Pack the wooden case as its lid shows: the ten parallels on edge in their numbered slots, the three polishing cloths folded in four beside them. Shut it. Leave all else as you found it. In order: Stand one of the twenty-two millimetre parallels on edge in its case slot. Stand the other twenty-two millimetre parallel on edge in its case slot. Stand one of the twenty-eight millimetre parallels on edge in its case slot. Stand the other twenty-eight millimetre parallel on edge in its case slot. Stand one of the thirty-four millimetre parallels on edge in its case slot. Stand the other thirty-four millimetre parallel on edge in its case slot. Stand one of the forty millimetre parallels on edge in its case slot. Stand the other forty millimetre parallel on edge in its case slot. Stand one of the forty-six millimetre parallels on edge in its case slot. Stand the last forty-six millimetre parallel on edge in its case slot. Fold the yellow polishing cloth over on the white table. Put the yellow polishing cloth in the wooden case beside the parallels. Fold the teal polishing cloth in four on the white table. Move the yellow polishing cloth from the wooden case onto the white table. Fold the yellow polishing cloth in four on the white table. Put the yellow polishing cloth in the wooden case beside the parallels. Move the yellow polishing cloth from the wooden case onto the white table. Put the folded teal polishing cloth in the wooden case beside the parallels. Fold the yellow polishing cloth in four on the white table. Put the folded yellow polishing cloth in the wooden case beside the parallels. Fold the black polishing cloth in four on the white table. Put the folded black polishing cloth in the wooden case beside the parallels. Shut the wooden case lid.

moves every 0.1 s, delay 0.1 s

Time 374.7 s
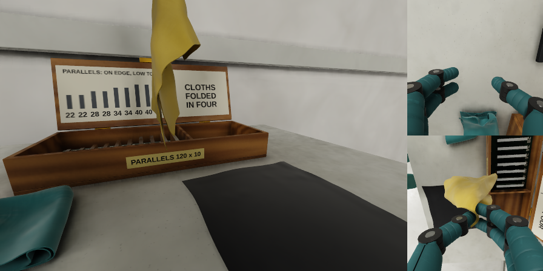C515 R493456325500600501465499594000t500493646i512506648m488506648e560424304 L387511261500600500465500594045t500531645i512470646m488469646e377441188 E480515

R498498494499500500500e500493495
hold
hold
hold
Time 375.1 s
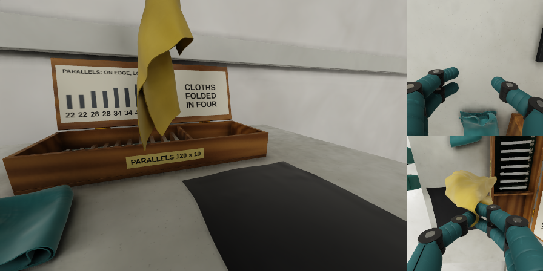C515 R492455322500600500465500594000t500493646i512506648m488506648e560421302 L387510261500600500465500594045t500531645i512470646m488469646e377441188 E480515

hold
hold
hold
hold
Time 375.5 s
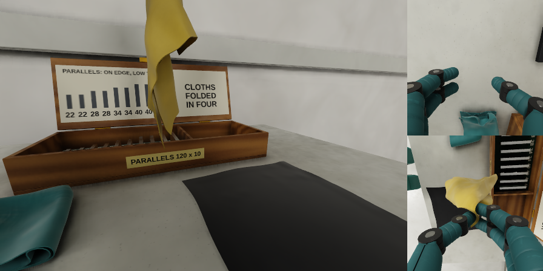C515 R492455322500600500465500594000t500493646i512506648m488506648e560421302 L387510261500600500465500594045t500531645i512470646m488469646e377441188 E480515

hold
hold
hold
hold
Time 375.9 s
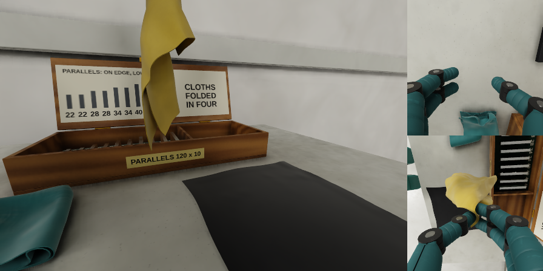C515 R492455322500600500465500594000t500493646i512506648m488506648e560421302 L387510261500600500465500594045t500531645i512470646m488469646e377441188 E480515

hold
hold
hold
hold
